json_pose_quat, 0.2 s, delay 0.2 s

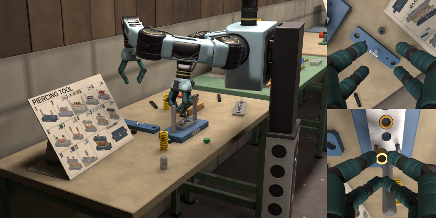R 314 87 112, 7 23 -97, -97 22 -2, 9, tips 19 -12 130, 19 13 130, -19 5 127, -19 -5 127. L 483 159 245, -1 0 -100, 86 51 -1, 34, tips 19 25 131, 19 -25 131, -19 -25 131, -19 25 131. Base. Camera -301 1716 665, 37 -88 -30, -92 -38 -1
{"right": {"position": [0.314, 0.087, 0.112], "rotation": [0.098, -0.619, 0.776, 0.068], "gripper": 0.009, "thumb": [0.019, -0.012, 0.130], "index": [0.019, 0.013, 0.130], "middle": [-0.019, 0.005, 0.127], "ring": [-0.019, -0.005, 0.127]}, "left": {"position": [0.483, 0.159, 0.245], "rotation": [0.003, -0.495, -0.869, 0.001], "gripper": 0.034, "thumb": [0.019, 0.025, 0.131], "index": [0.019, -0.025, 0.131], "middle": [-0.019, -0.025, 0.131], "ring": [-0.019, 0.025, 0.131]}, "base": [0.000, 0.000, 0.000]}

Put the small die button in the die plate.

{"right": {"position": [0.308, 0.091, 0.093], "rotation": [0.097, -0.606, 0.786, 0.072], "gripper": 0.000, "thumb": [0.019, 0.003, 0.123], "index": [0.019, -0.012, 0.117], "middle": [-0.019, -0.011, 0.118], "ring": [-0.019, 0.011, 0.118]}, "left": {"thumb": [0.019, 0.025, 0.132]}}
